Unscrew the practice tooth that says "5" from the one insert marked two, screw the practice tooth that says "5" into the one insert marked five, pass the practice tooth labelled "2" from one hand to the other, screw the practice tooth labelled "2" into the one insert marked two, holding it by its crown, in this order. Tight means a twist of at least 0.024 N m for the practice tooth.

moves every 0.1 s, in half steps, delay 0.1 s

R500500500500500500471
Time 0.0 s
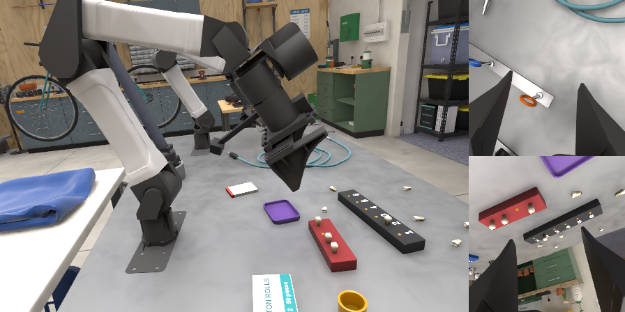C519 R523554370555583504502494600075 L528558524556581482424542451075

R508502496505520506500
R519506486517552514500
R534510482526584522500
R549512478531606529500
R558510474533618530500
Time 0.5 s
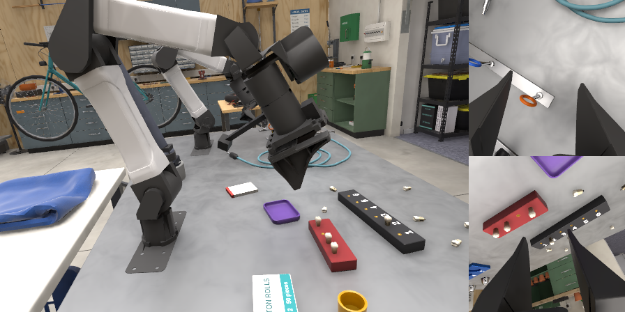C519 R527556370548588500526486595046 L528558524556581482424542451075

R561512474530622530500
R558514474527622528500
R557514476522624527500
R555516479518622527500
R556516485514622526500
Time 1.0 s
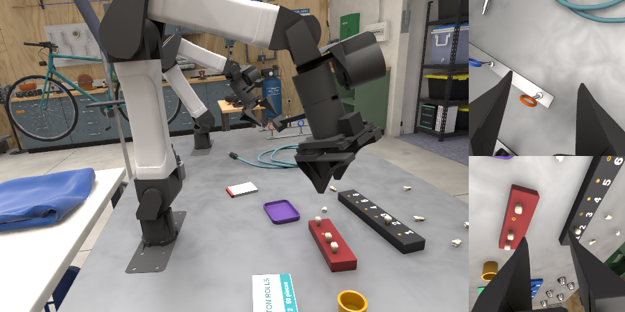C519 R539559367530595490580481557046 L528558524556581482424542451075

R555518484508622524500
R553520483503624524500
R551520479496624524500
R550522480491624523500
R548522482488616521500
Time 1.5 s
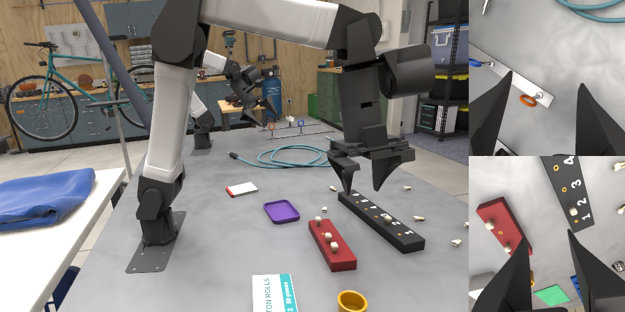C519 R552562364509598482599490495046 L528558524556581482424542451075

R543522486487604520500
R535518488487578515500
R527514492490548510500
R515508496493524507500
hold
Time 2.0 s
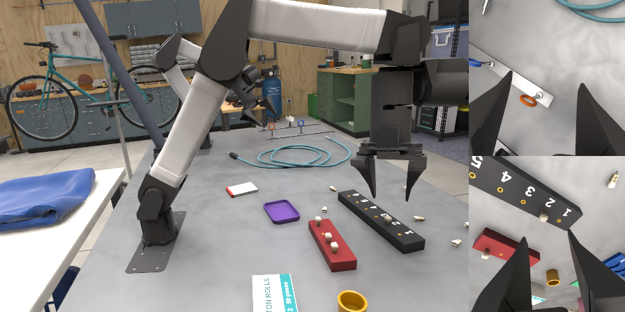C519 R561564363496597478589494455046 L528558524556581482424542451075

hold
R501506498
hold
hold
R502536511504484508484
R503562521512470511500
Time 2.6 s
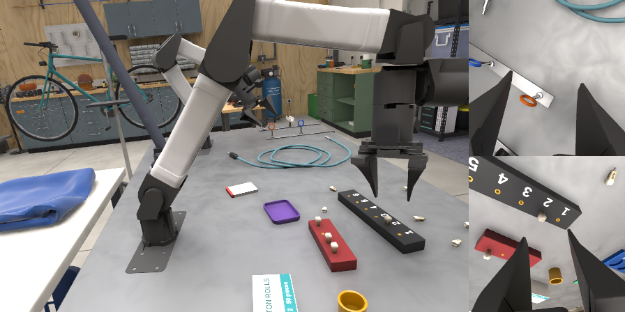C519 R561564363495597478588494453045 L528558524556581482424542451075

R504580512
R503590502510480510500
R496582495509490508500
R493564496507496507500
R493544496
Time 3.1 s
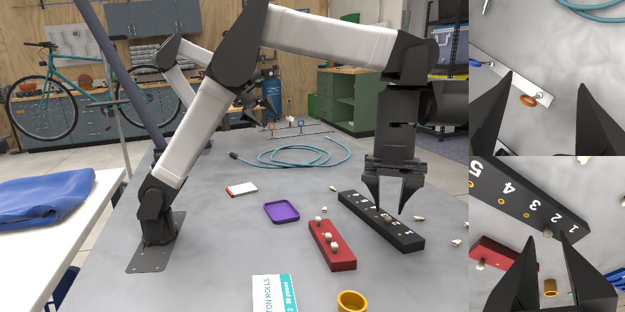C519 R561573363492598480593500463030 L528558524556581482424542451075

hold
hold
hold
hold
hold
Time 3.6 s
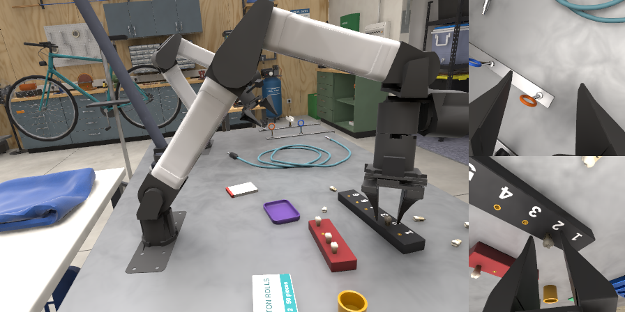C519 R560575363492598480593500463030 L528558524556581482424542451075

hold
R494522501505500503478
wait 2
R494522501
R499512494500474500500
R506492485493428496496
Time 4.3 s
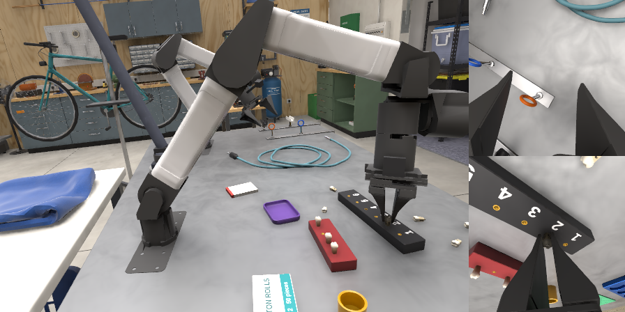C519 R561575363492598480593500463011 L528558524556581482424542451075

R510482482490382490500
R512480486489346488504
R514482490490324486500
R517482490487314487500
R517482490487308487500
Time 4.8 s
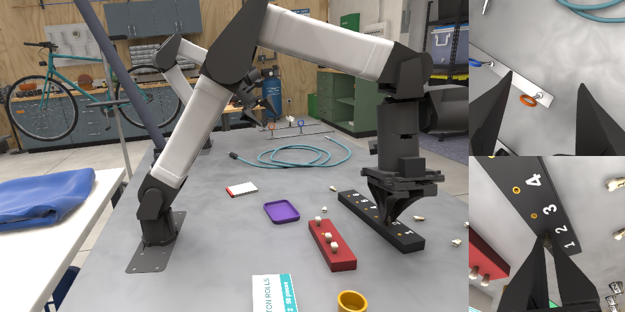C519 R560575362505597478599499516011 L528558524556581482424542451075

R516482491487306487500
R514484493487306487500
R513484495490306486500
R509490497492306490500
R504500501496306495500
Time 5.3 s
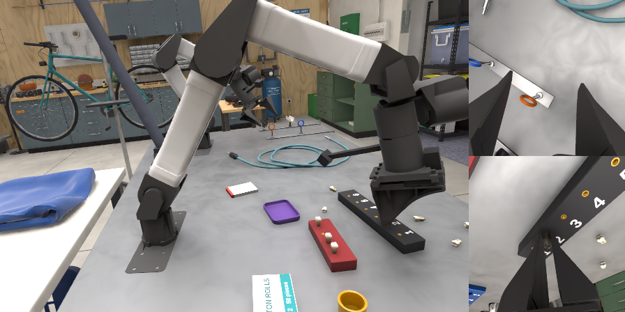C519 R561575361526596492526500596011 L528558524556581482424542451075

R499506504499306497500
R497508505501308498500
R493508507503308499500
R492506509503310499500
R489506509503312502500
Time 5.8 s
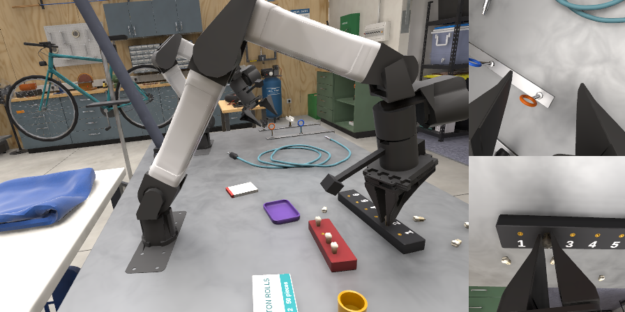C519 R562575361525596514437505578011 L528558524556581482424542451075

R486506510503314502500
R488506504502340504500
R491506492497382505500
R493506486496426507513
R494506484
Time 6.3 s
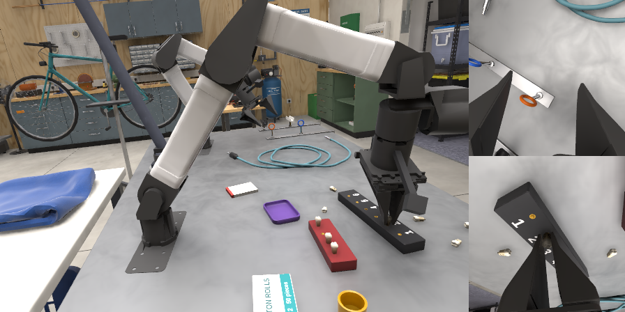C519 R562575362503596526401507488011 L528558524556581482424542451075

hold
hold
R501502488499520502500
R509490494504566498500
R511482498506612495500
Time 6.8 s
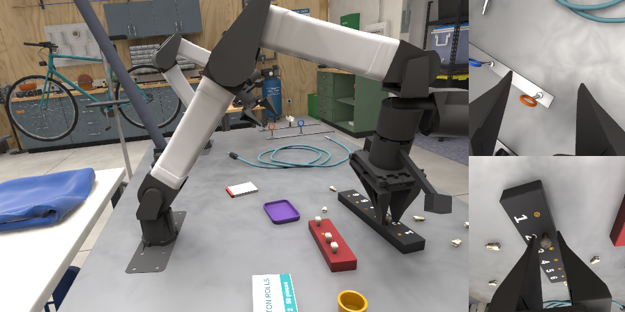C519 R562575361500596526402506479024 L528558524556581482424542451075

R513480502504642493500
R511478505506660492500
R514470505506670492500
R514470500504674491500
R512476501506676492500
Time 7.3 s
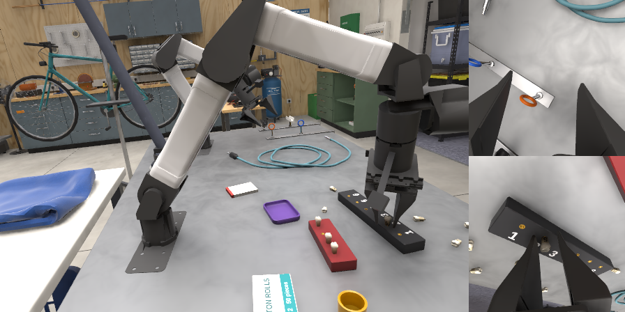C519 R562574361517596521414503551024 L528558524556581482424542451075

R506480502506678492500
R502484501506678492500
R501490503503678495500
R498498503502678501500
R497502505501678503500
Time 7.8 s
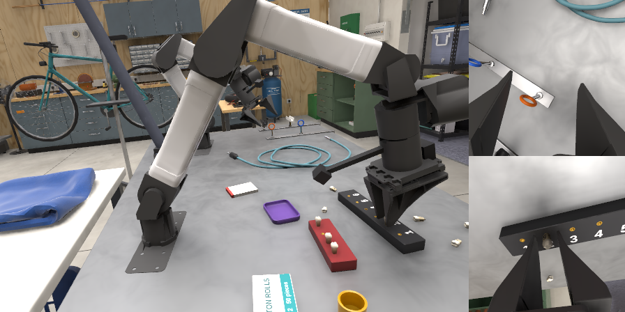C519 R561574361527596501493501600024 L528558524556581482424542451075

R495504504499678502500
R493502503498678503500
R493502503498678503500
R496504502497678505500
R493508503498678506500
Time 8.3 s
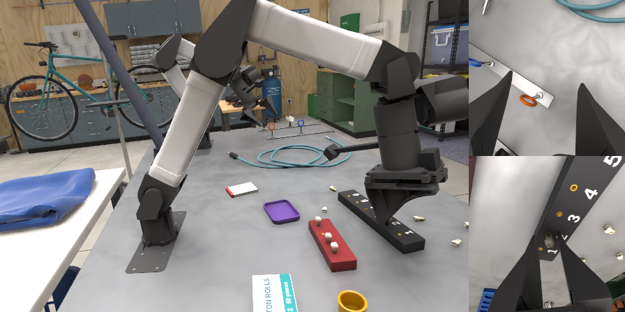C519 R560574362517597482578498563024 L528558524556581482424542451075

R493510507499678509500
R492510516503676509500
R496510517505652511500
R500508514504612508500
R503508514504570505500
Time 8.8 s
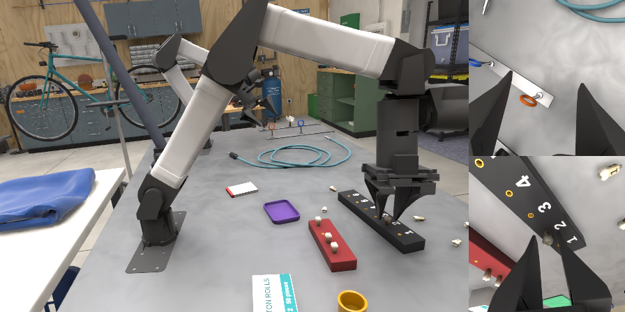C519 R560574363495598479597500475024 L528558524556581482424542451075

hold
R503508514
hold
hold
hold
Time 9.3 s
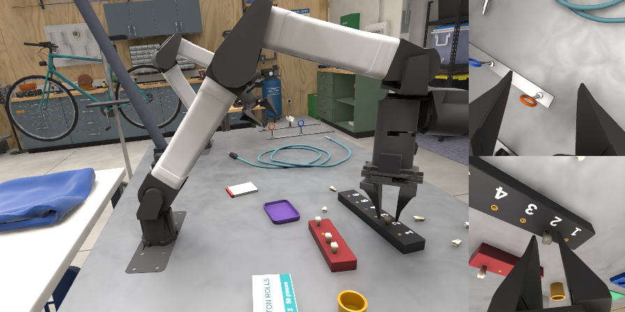C519 R560574363490598481589500455024 L528558524556581482424542451075

R503508514505502503485
hold
hold
hold
R507502507500476500497
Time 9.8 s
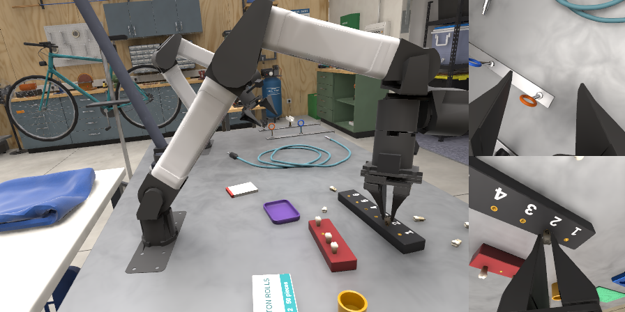C519 R560574363490598481589500454010 L528558524556581482424542451075

R511490498493430493500
R513486495490384490500
R514484500492350487500
R516484498492332487500
R516484491492326487500
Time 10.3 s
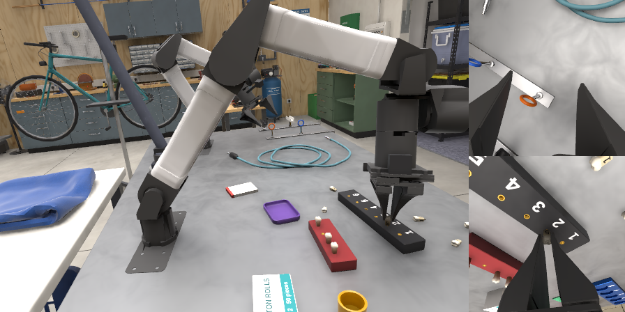C519 R560574363500597477600498494010 L528558524556581482424542451075

R515484488492324487500
R513486487492324487500
R514486493492322487500
R513486495492322487500
R509492497492320490500
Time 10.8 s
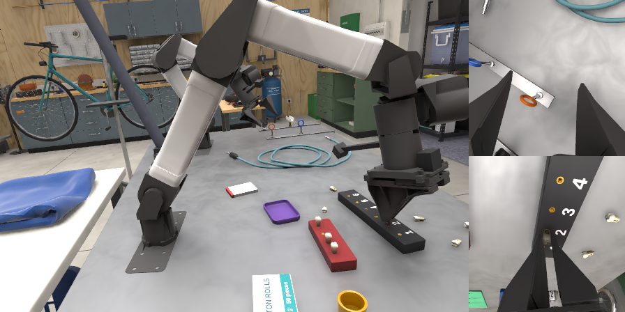C519 R561574361522596485563498578010 L528558524556581482424542451075

R506502499496322495500
R502508501498322499500
R498508503500322500500
R494508505501322498500
R493508507503324499500
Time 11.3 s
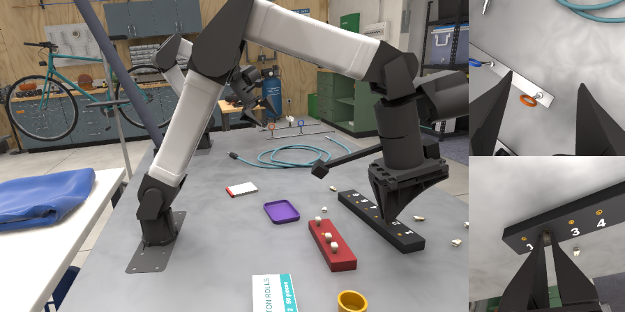C519 R562574361528596506472502596010 L528558524556581482424542451075

R490508508502324501500
R489508509502324501500
R486508510503326502500
R483506510503328502500
R485506504501352506500
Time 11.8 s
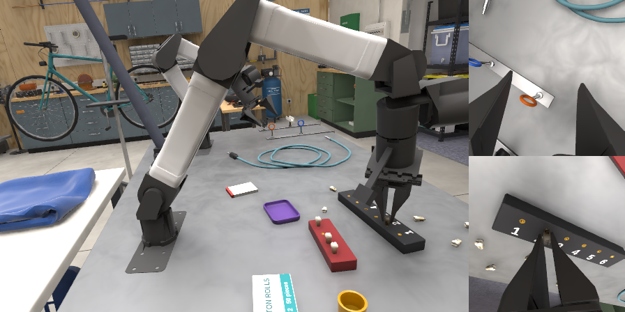C519 R562574361514596525405506532010 L528558524556581482424542451075

R490506493497392505500
R493506488494432505514
R493506486
hold
hold
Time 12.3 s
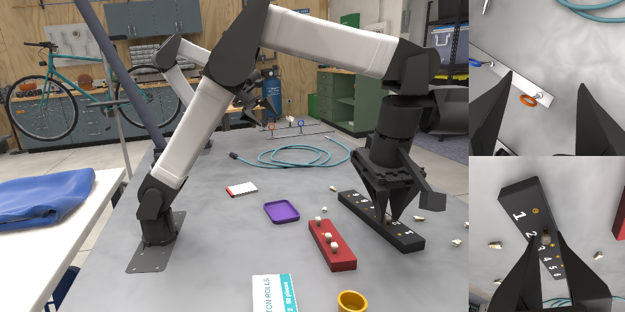C519 R562574362500596527402506479024 L528558524556581482424542451075

R503502488499520502500
R513490492505566496500
R516484491507612493500
R516484484506646492500
R511484488504664491500
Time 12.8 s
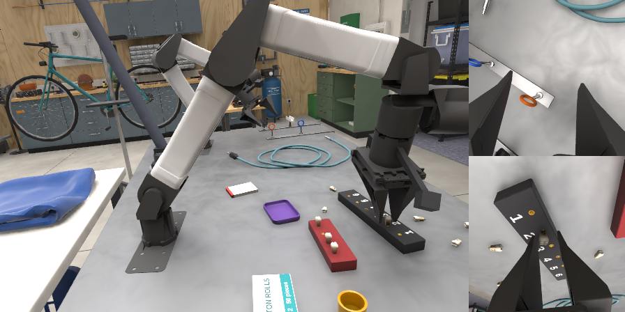C519 R562574361505596526400505501024 L528558524556581482424542451075

R512478496504672491500
R514474500504674491500
R513478502507676490500
R509480501507678490500
R503484502506678492500
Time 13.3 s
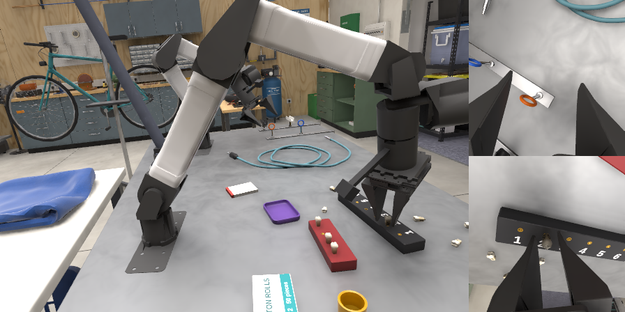C519 R562574361524596515440503580024 L528558524556581482424542451075

R501488503503678495500
R498498503502678501500
R493502503501678503500
R492504504499680504500
R491502503499678504500
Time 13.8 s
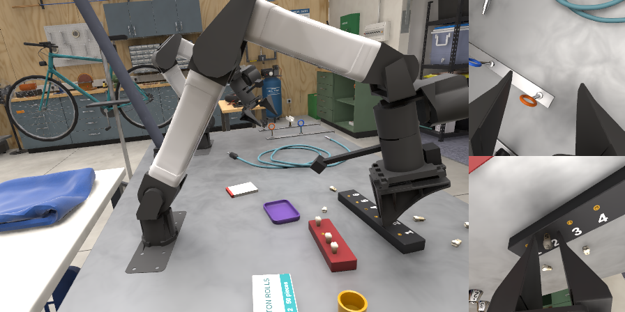C519 R560575361525596492531499595024 L528558524556581482424542451075

R492502504499678504500
R495504504497678505500
R492508504498678506500
R492510509499676509500
R493510514503674509500
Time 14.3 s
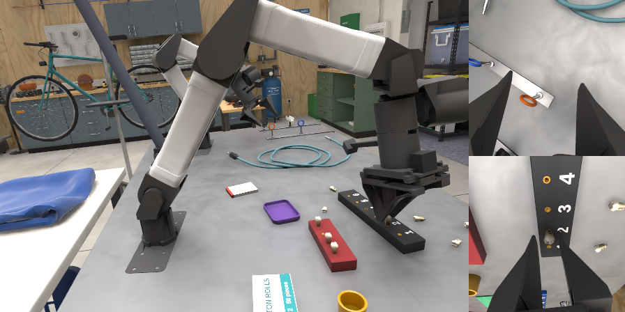C519 R560574362508597478596498528024 L528558524556581482424542451075

R496508517505652511500
R503508514504610508500
R505508513504570505500
hold
hold
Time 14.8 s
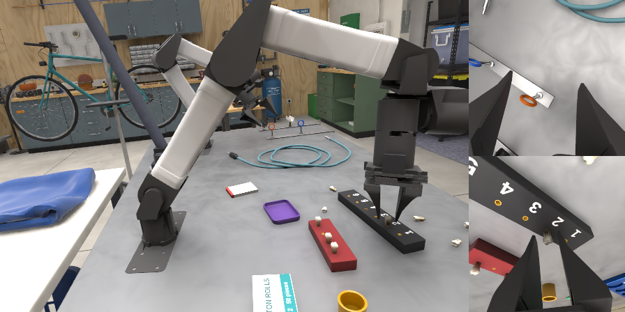C519 R560574363491598481591500459024 L528558524556581482424542451075

hold
R503508514505506503500
hold
hold
R504508512505502503485
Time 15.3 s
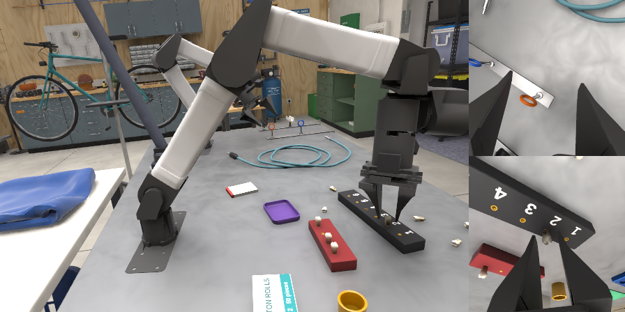C519 R560574363490598481589500454024 L528558524556581482424542451075

hold
hold
R504508512505502503497
hold
hold
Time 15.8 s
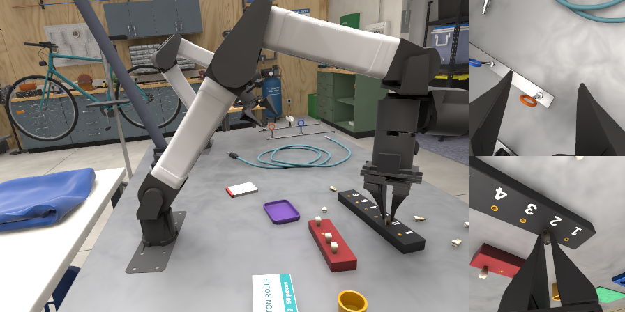C519 R560574363490598481588500453009 L528558524556581482424542451075

R505502506500476500500
R509490497493430493500
R513484495490384490500
R514482500492350487500
R514484497492334487500
R516484491492328487500
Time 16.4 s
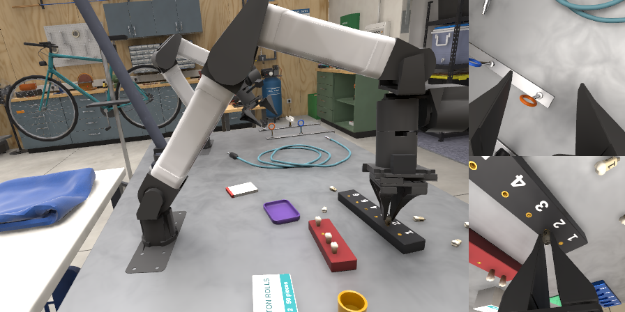C519 R560574363502597477600498503009 L528558524556581482424542451075

R515484488492324487500
R515484488492322487500
R514484493492320487500
R513484495492320487500
R511490498495320489500
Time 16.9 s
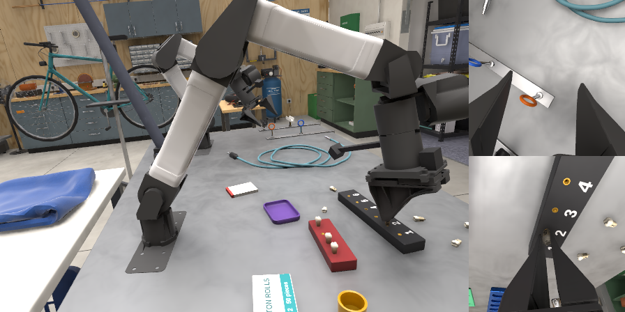C519 R561573361523596486555499583009 L528558524556581482424542451075

R507502500499322494500
R503506502501322498500
R501508506501322498500
R497506508501322498500
R494506508503322499500
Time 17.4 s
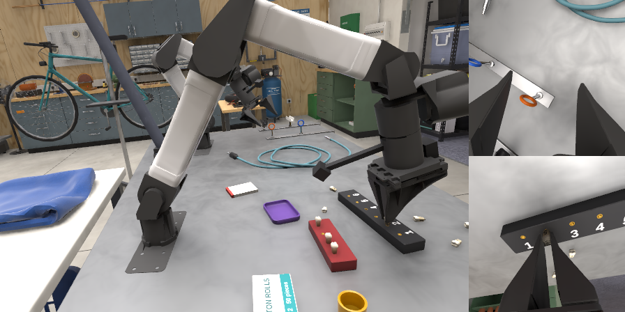C519 R562574361527596509463502593009 L528558524556581482424542451075

R492506512504324501500
R489506512503324502500
R486506510502326504500
R483508503498326506500
R485508497496350507500
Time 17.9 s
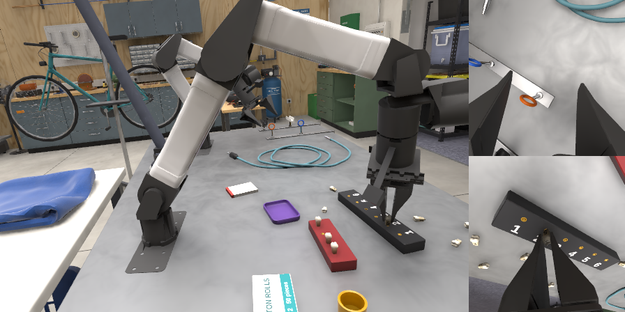C519 R562574361511596525403505523009 L528558524556581482424542451075

R490508493496390507500
R492508490496430507515
hold
hold
R495508489497490505500
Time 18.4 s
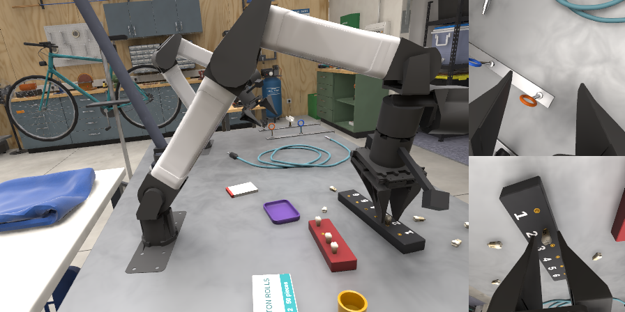C519 R562574362499597526403505478024 L528558524556581482424542451075

R501502491500520500500
R511490495503566495500
R513486492506612492500
R512486486506646492500
R510480482505666489500
